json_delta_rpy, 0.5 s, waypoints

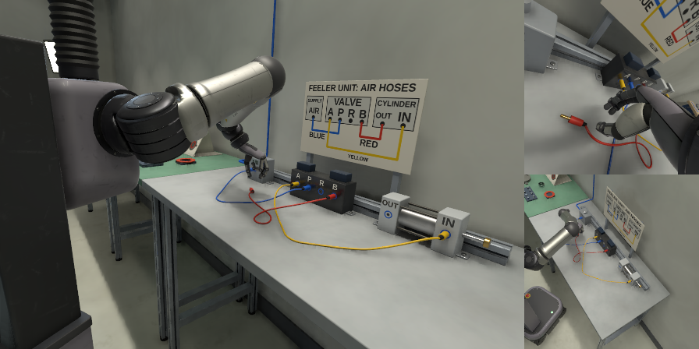R 543 -120 73, 6 2 -100, 35 -94 0, 23, tips 12 21 105, 20 57 105, 5 57 106, -8 33 55. Base. Camera -286 -524 319, 88 40 -26, 43 -90 5

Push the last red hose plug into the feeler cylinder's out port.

{"arm": {"position": {"x": 2.6, "y": 15.5, "z": -18.9}, "rotation": {"roll": 0.4, "pitch": 0.0, "yaw": 3.6}, "grip": 0.28, "thumb": {"thumb_x": 0.1, "thumb_y": -0.1, "thumb_z": 0.0}, "index": {"index_x": -0.1, "index_y": -0.4, "index_z": 0.5}, "middle": {"middle_x": 0.0, "middle_y": 0.1, "middle_z": 0.0}, "ring": {"ring_x": -0.1, "ring_y": 0.8, "ring_z": -0.6}}, "base": {"forward": 0.2, "left": -0.1, "turn_left": 0.0}}
